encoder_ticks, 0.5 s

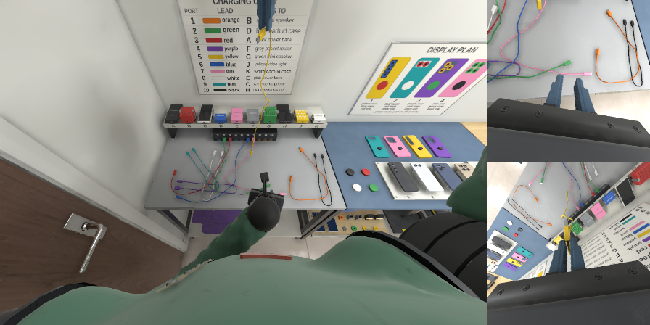R joints 133 42 -112 116 113 -87 -73, 654 -157 1400, 12 -10 -99, 64 77 0, 8. L joints 1 8 -62 136 -21 -94 31, 401 -151 945, 61 -28 -74, -41 -91 1, 21. Torso joints 801. Base. Head -9 54. Camera 131 -16 1550, 57 -9 -82, -16 -99 0
3566,2524,773,3366,3332,1054,1213,8,2061,2134,1342,3595,1813,973,2401,21,801,0,0,2048,1941,2666

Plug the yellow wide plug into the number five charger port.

3566,2524,773,3366,3332,1054,1213,0,2061,2134,1342,3595,1813,973,2401,21,801,0,0,2048,1942,2666
